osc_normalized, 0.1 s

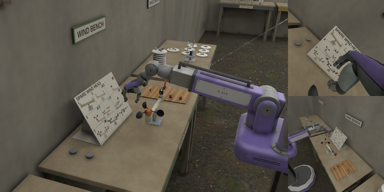R 720 57 234, 3 -6 -100, 99 11 2, 44, tips 15 18 122, 24 77 123, 7 77 122, -9 31 78, -18 32 70. Base. Camera 144 1318 938, 33 -83 -44, -93 -38 2

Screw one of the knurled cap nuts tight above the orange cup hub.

[-0.003, -0.003, 0.002, 0.000, 0.000, 0.000, 0.05, 0.000, 0.000, 0.000, 0.000, 0.000, 0.000, 0.000, 0.000, 0.000, 0.000, 0.000, 0.000, 0.000, 0.000, 0.000, 0.023, 0.173, 0.000]
